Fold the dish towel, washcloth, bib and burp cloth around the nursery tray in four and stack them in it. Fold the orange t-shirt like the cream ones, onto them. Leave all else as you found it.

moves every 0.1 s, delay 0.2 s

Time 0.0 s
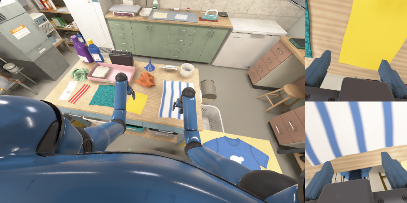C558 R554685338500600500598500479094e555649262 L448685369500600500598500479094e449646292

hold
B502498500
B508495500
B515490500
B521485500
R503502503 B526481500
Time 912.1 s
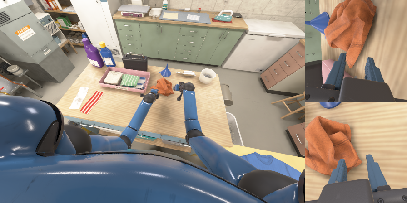C558 R553680392490578562599514499039e557642277 L509686384527563573478578441039e458653270

R496503507500493493500 L503504504
R497503506500493494500 L502503503
R498503505500494495500 L501503502501500500500
R499501503500497497500 L501502501
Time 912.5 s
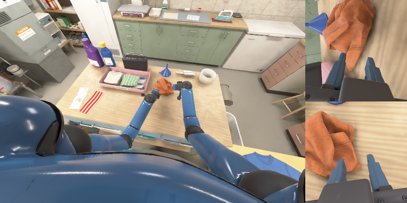C558 R551682396491579560599503511042e556640280 L510687386526563573478578441039e459653271

hold
hold
R498502504499499503500 L500502502499501501500
R496505508499498506497 L500505504
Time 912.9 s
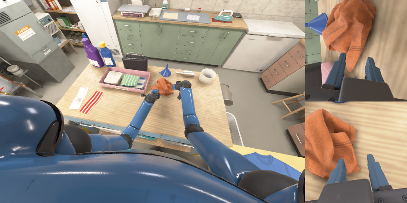C558 R551682397492580560599500514042e555639282 L511688386526562574478578442039e459653271

R496507511499498507500 L501506506499502500500
R495508512499498508500 L502506507498503500497
R494509511499498510500 L502507507498503500500
R494510510499497511496 L501507507498503500500
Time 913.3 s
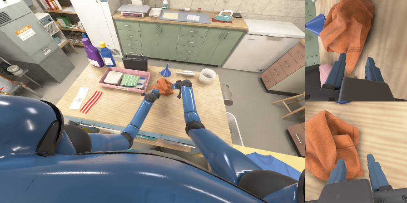C558 R548686402480579558598513517039e557635287 L511691389529564571475577441039e460652274

R495511509499497510500 L501506506499503500500
R496512508499498508500 L502506506499502500500
R498514507 L503505506499501500500
R499515506500500501500 L503504506
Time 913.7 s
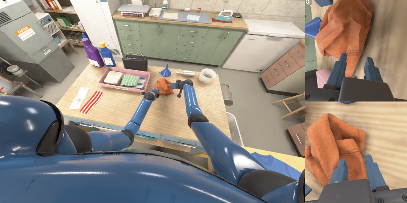C558 R546692406467576556594526520036e560628295 L512694392531566569473575440036e461651278

R498512504 L502504505
R497508501 L502502506
R496505499500500500500 L503501507
R495503498 L504501507
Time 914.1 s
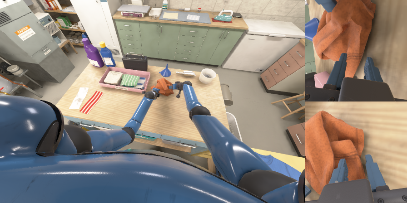C558 R545696407467576556594526520036e560621301 L513696395531566568473575440036e463649281

R495501499 L504500506
R495501498 L503500506
R495501498 L503500506
R496501499500500500497 L503500506
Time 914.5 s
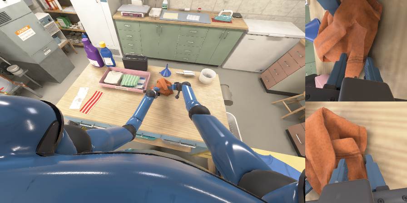C558 R543697407467576556594526520037e559622301 L515696398531566568473575440036e464648285

R496501499 L503500506
R496501499 L502500505
L501500504
R497500499 L501500504
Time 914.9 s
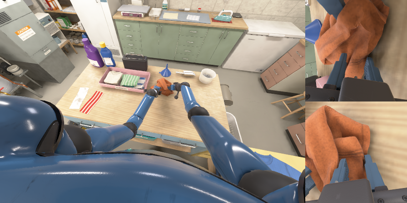C558 R542698407467576556594526520034e558623300 L516696400531566568472575440036e465647288

hold
hold
hold
L500500501495501501500
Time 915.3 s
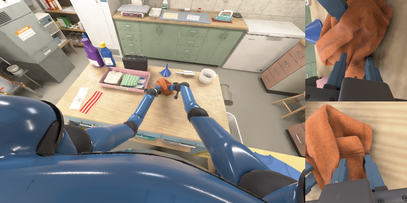C558 R541698406467576556594526520034e558623299 L516696401531566568473575440036e466646289

L501501501490503501503
L501501502488504501500
L500502502486504502500
L500502501484503503500
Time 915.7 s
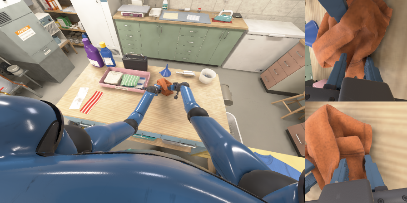C558 R541698406467576556594526520034e558623299 L516696402533574559469567433036e467644294

L500502501484503503500
L500502501486503502500
R500500501500500500495 L499503500488502501490
R500501501 L499503499493501501490
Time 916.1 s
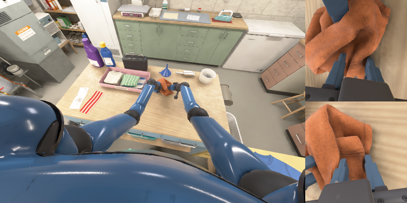C558 R541698406467576556594526520033e558623299 L516697402532587538463549421039e470636305

R499501500500500500490 L499502499498500501490
R499501500 L500502500
R499500500500500500495 L501501501501500500490
R499501500 L500501501500500500490
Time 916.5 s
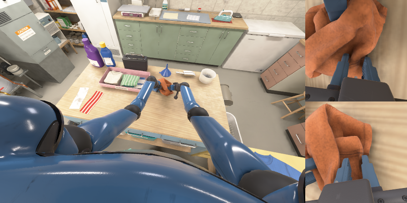C558 R541698406467576556594526520023e558623300 L516698402531589533462543418028e471633309

R500501500500500500495 L500501500500500500496
L500501500
R499500500500500500496 L500501500500500500491
R499501500 L500501500
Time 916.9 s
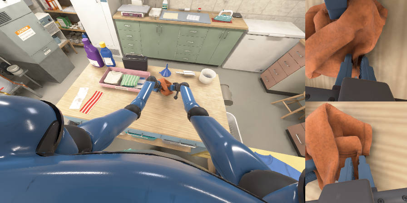C558 R541698406467576556594526520009e558623300 L516699402531589533462544418018e471633309

R500501501500500500495 L500502500500500500492
L500502500500500500495
R500501500
hold
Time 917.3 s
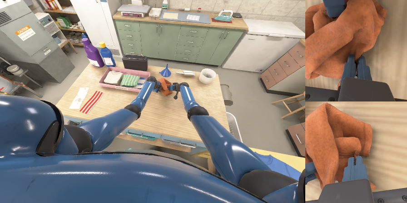C558 R541698406467576556594526520003e558622301 L516699402531589533462543418004e471633309

hold
hold
L500500501500500500490
hold
hold
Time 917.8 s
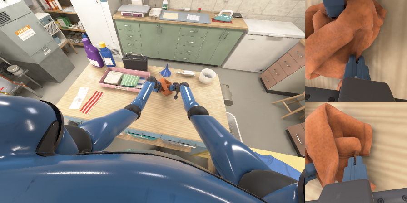C558 R541699406467576556594526520003e558622301 L516699402531589533462543418004e471633309

hold
R501493497499502500500 L500496498501500500500
R503486495499504500500 L499491497502499501500
R504481494499506500500 L498488496502498501500
R504480493498506500500 L499487495502498501500
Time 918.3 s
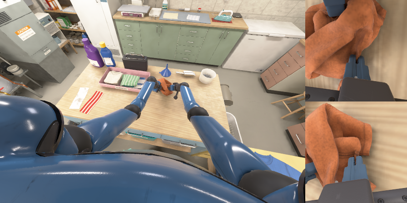C558 R541696405469577556595526517003e557627296 L516698401531589534463544419004e470634307

R504479493498507500500 L498486495502499502500
R505479493498508500500 L498486496503499502500
R506480493498508500500 L498484496503498502500
R505481493499508501500 L498484495503498502500
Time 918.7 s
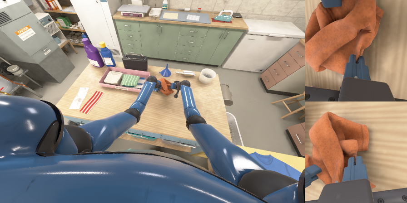C558 R543688403474578557596527507003e557633289 L515692400528588538463546419004e470637303

R504482492500508503500 L498482496503498502500
R504481492501508505500 L498482495503498501500
R505482492501508507500 L498481494503498500500
R505483492501509507500 L498480494503498499500
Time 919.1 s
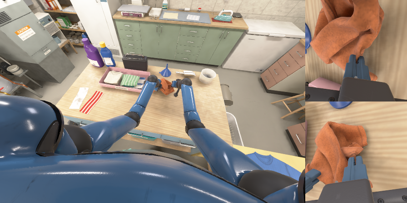C558 R545679399479578558595530494003e557637284 L514685398524587542464549420004e469640299

R504483492501509507500 L498479495503498498500
R504484492501509507500 L499479495503498498500
R504484493502510508500 L498479494503498498500
R504484492502510508500 L498478494503499498500
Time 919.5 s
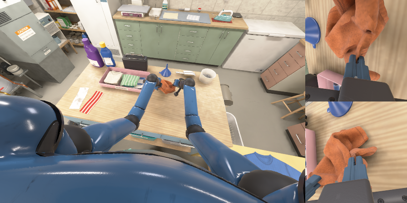C558 R547672395479575563590540482003e557641279 L513676396525585547468553422004e468642295

R504484491501510508500 L498477494503499497500
R505484491501510508500 L498477494503498497500
R504483492502511508500 L497477494503498498500
R504484491502511508500 L498477494503498498500
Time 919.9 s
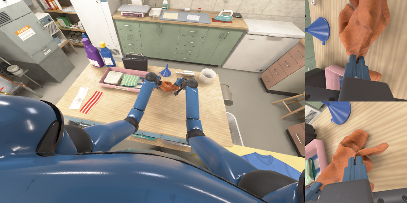C558 R549665392480571568580551470003e558644274 L512666393526581552472558424004e467644292

R504483491502510508500 L498476494503498498500
R504482491501510508500 L498476494503498498500
R503481491501511508500 L498477493504499498500
R502481491502511508500 L497477493504499498500
